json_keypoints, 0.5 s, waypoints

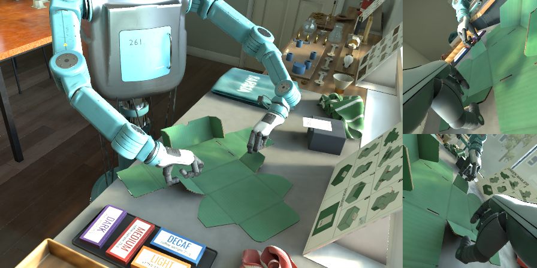R 627 -112 35, 8 24 -97, 29 92 26, 20, tips 16 22 106, 17 70 108, 7 44 74. L 615 147 34, 11 -23 -97, -37 89 -25, 20, tips 16 -22 106, 17 -70 108, 6 -44 75. Base. Camera 1247 -520 688, -68 49 -55, 54 84 8
{"right": {"points": [616.8, -141.7, 150.8, 621.2, -130.6, 29.8, 632.7, -94.2, 40.0], "thumb": [16.5, 22.2, 106.0], "index": [16.9, 69.6, 107.5], "middle": [6.5, 44.0, 73.8]}, "left": {"points": [601.7, 174.6, 150.5, 607.5, 165.0, 29.4, 622.3, 129.1, 39.6], "thumb": [15.8, -21.6, 106.2], "index": [16.9, -69.7, 107.5], "middle": [6.2, -43.7, 74.6]}, "base": [0.0, 0.0, 0.000]}

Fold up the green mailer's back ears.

{"right": {"points": [615.8, -137.1, 149.1, 621.5, -120.7, 29.3, 630.7, -91.2, 38.0], "thumb": [19.4, 29.3, 104.1], "index": [17.0, 70.2, 107.8], "middle": [6.5, 44.0, 73.2]}, "left": {"points": [600.9, 170.6, 148.7, 610.2, 150.3, 30.3, 618.0, 131.4, 36.0], "thumb": [19.4, -30.4, 104.8], "index": [16.4, -69.8, 107.5], "middle": [6.1, -43.5, 75.4]}, "base": [-0.1, 0.1, 0.000]}
